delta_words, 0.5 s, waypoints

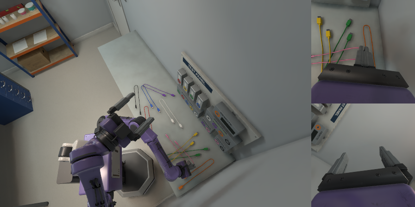R -103 449 211, 62 16 77, -50 -68 54, 94. L 116 1142 91, 67 71 23, 33 0 -94, 3. Base. Camera 1235, -10 89 45, 99 12 0

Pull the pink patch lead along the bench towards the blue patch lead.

R away 1 tipaway 0 L up 100 tipaway 0 open 1 B500500500
